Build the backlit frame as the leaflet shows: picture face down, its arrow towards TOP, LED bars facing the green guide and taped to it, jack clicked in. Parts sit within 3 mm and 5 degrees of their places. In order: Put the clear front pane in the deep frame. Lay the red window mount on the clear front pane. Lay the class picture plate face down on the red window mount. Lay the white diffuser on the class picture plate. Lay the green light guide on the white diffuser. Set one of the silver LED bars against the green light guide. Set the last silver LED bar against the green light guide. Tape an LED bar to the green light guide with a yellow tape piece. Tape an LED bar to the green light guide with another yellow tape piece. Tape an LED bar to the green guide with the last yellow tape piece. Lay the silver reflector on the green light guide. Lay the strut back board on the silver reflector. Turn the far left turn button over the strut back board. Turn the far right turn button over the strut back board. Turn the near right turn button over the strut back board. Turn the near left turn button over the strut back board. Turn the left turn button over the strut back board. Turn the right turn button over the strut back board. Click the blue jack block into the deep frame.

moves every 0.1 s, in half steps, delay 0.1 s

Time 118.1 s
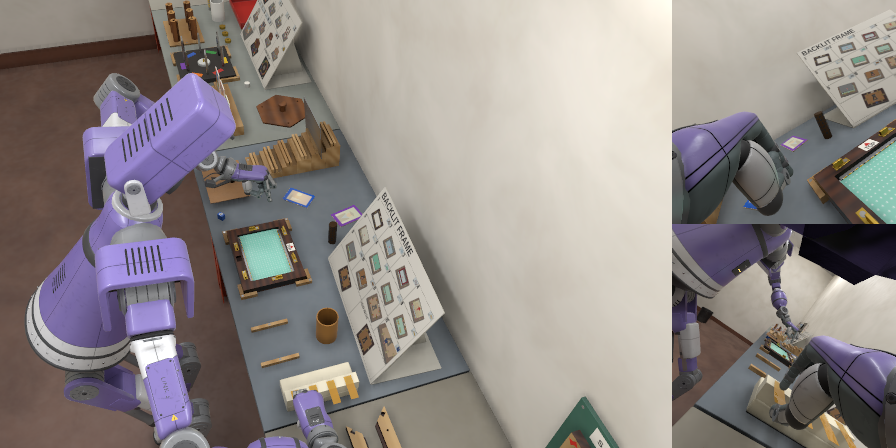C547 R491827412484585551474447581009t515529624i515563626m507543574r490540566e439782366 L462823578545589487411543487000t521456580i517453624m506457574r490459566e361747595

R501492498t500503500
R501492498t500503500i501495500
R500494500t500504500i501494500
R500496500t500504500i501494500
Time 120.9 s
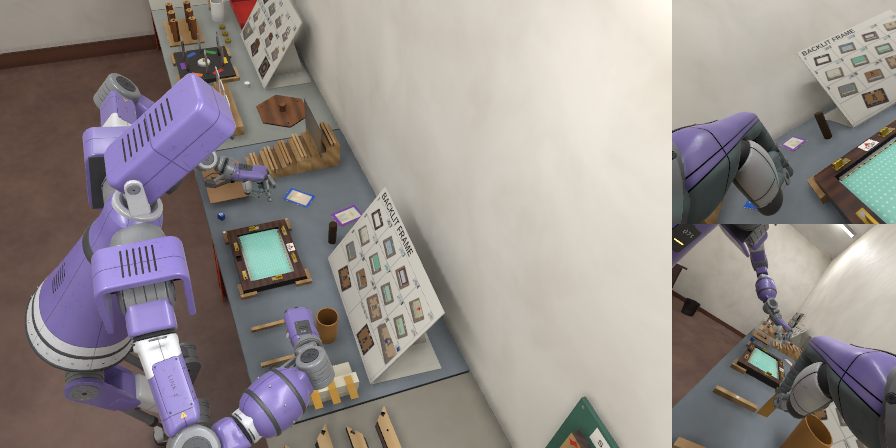C547 R484813463487588546481452586000t515541624i517551625m507544563r490543556e446787372 L462823578545589487411543487000t521456580i517453624m506457574r490459566e361747595

R485502613498504499500
R484502611497504501500
R483504608
R483506608498502499500
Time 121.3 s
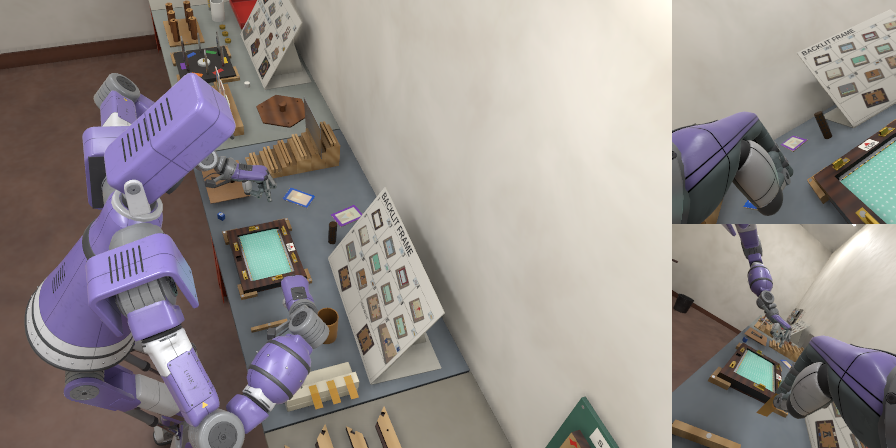C547 R480814486487589544484454587000t515541624i517551625m507544563r490543556e454796387 L462823578545589487411543487000t521456580i517453624m506457574r490459566e361747595

R483508606498502499500
R482508610498502499500
R483510608498502499500
R482510610498502499500
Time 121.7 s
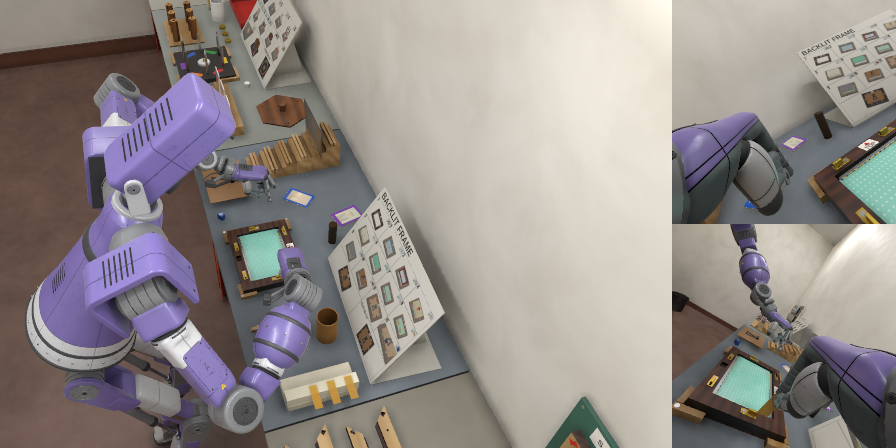C547 R477816510487589543485455588000t515541624i517551625m507544563r490543556e460803407 L462823578545589487411543487000t521456580i517453624m506457574r490459566e361747595

R481510606498502499500
R481512607498502499500
R481514606498502499500
R481514606498502499500
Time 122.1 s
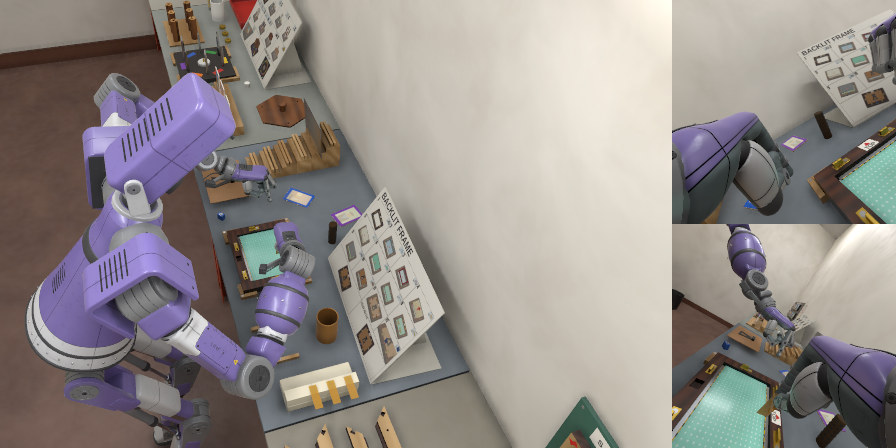C547 R472818533487590542486457589000t515541624i517551625m507544563r490543556e462806428 L462823578545589487411543487000t521456580i517453624m506457574r490459566e361747595

R481516606496502501500
R483516600494502500500
R489512564
hold
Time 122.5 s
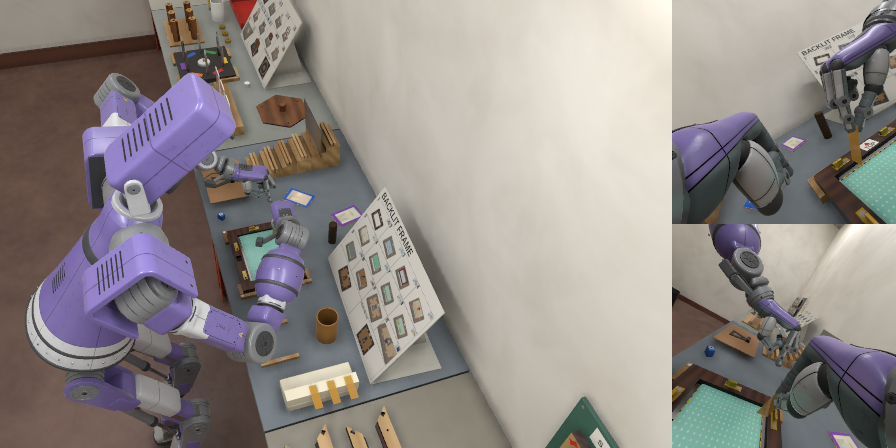C547 R469821554487591539487460591000t515541624i517551625m507545563r490543556e462804446 L462823578545589487411543487000t521456580i517453624m506457574r490459566e361747595

hold
R501500498
L501502498
R503508499500504500500 L504506487
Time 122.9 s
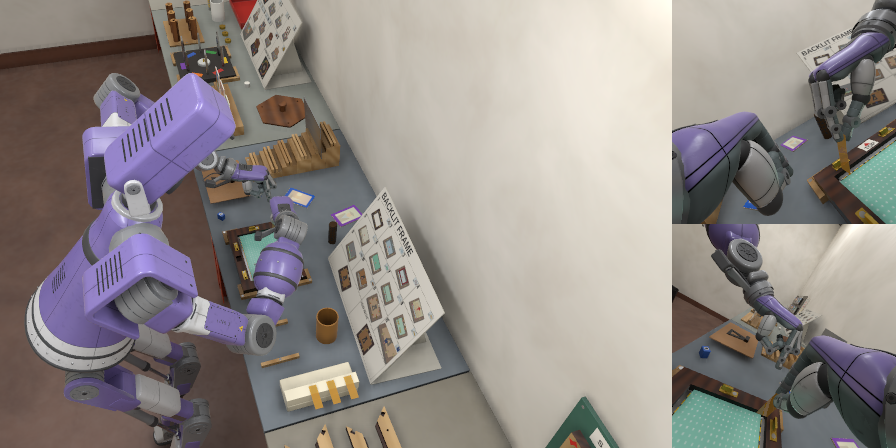C547 R469821555488591539487460591000t515541624i517551625m507545563r490543556e461804446 L462823578545589487411543487000t521456580i517453624m506457574r490459566e361747595

R506516496500506500500 L509512473
R510524484 L511514468
R510528476 L511514468
R509528473 L509514467
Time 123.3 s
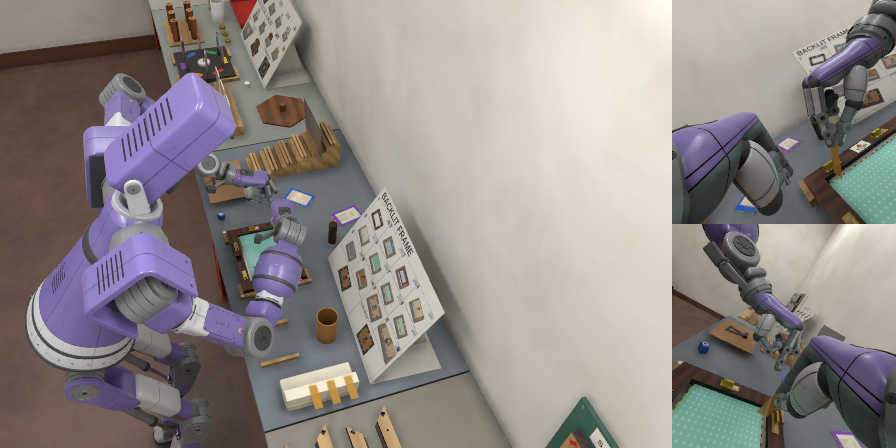C547 R470825553489591539489460591000t515541624i517551625m507545563r490543556e460806443 L464826572545589487411543487000t521456580i517453624m506457574r490459566e366748597

R508528475 L509514467
R506526481 L509514467
R506524489 L511516468
R502520494 L510520472
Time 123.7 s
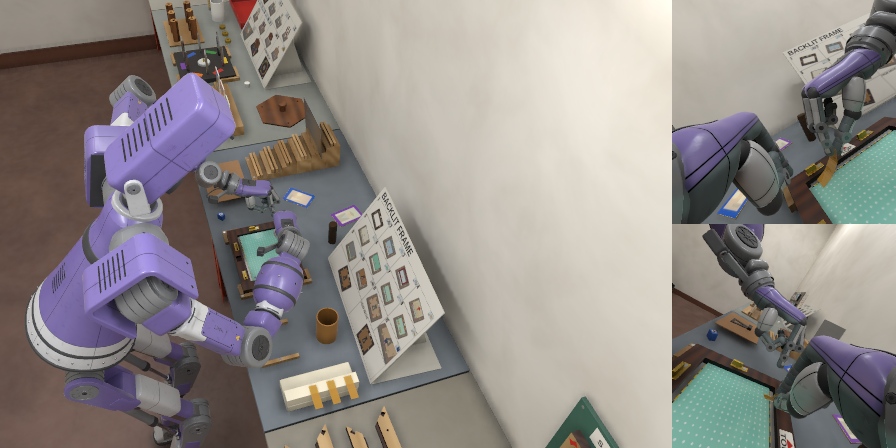C547 R472831548489591539489460591000t515541624i517551625m507545563r490543556e459807439 L466829565545589487411543487000t521456580i517453624m506457574r490459566e373751598

R501516496 L508524475e527522501
R501512498 L507520479e521520501
R501508498 L504518482e521514501
R500504500 L503508491
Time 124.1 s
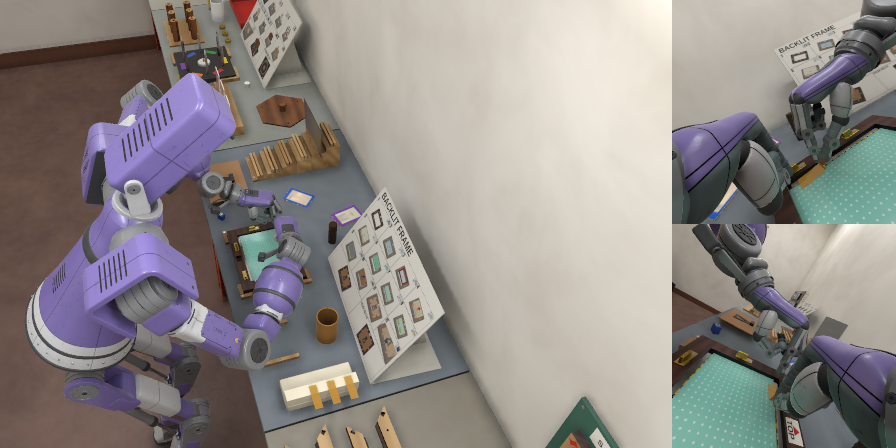C547 R472834548489591539489460591000t515541624i517551625m507545563r490543556e459808438 L467833560545589487411543487000t521456580i517453624m506457574r490459566e379754598

hold
L500500500
R500500500
L500502500
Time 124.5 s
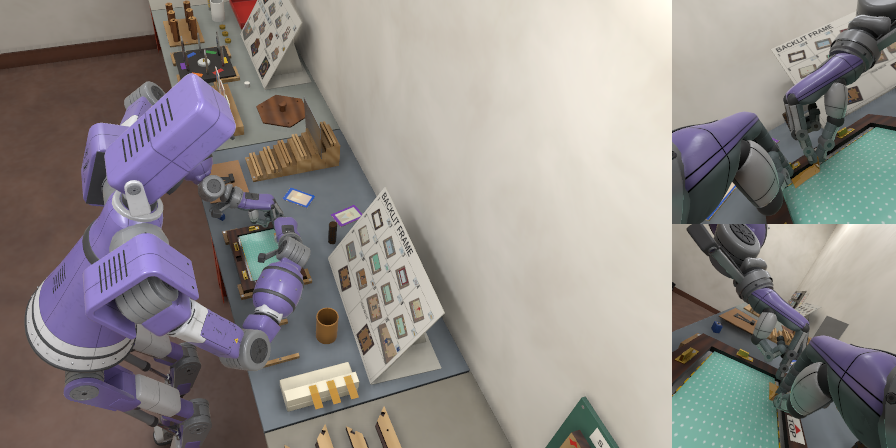C547 R472835548489591539489460591000t515541624i517551625m507544563r490543556e458808438 L468834559545589487411543487000t521456580i517453624m506457574r490459566e379755598

L501512496
Rt503510497 L505520491
L504518493
L501512496
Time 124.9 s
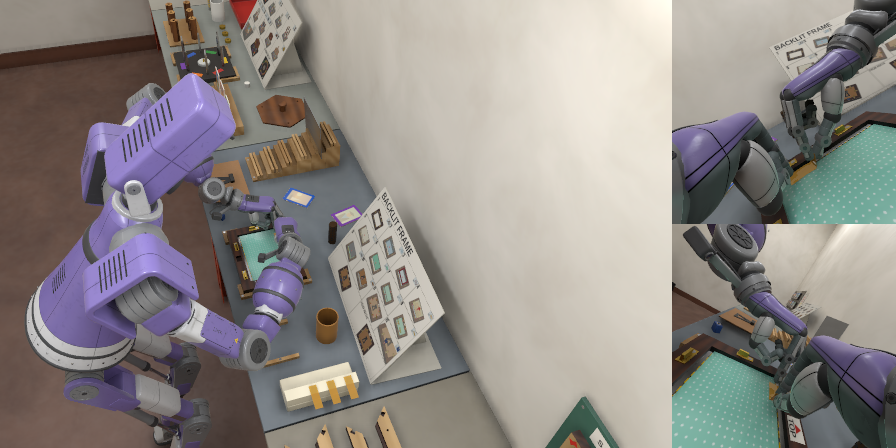C547 R472835548489591539489460591000t515541624i517551625m507545563r490543556e458808438 L468837558545589487411543487000t521456580i517453624m506457574r490459566e382757598

L498508499
L498508499
L499508502500498500500
L499506502
